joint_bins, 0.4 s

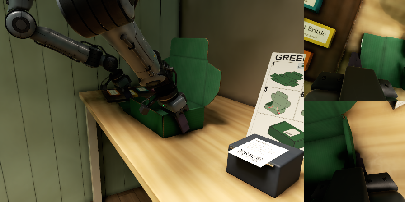R joints 7 23 -57 81 6 -50 52, 417 -113 25, 46 3 -89, 6 -100 0, 13. L joints -18 5 5 86 -6 -41 7, 388 309 18, 46 3 -88, 6 -100 -1, 0. Torso joints 631. Base. Camera 11 -723 322, 41 87 -28, 90 -43 0

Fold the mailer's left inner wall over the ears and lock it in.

128 128 128 128 128 128 128 17 125 125 122 138 136 121 126 0 128 128 128 128
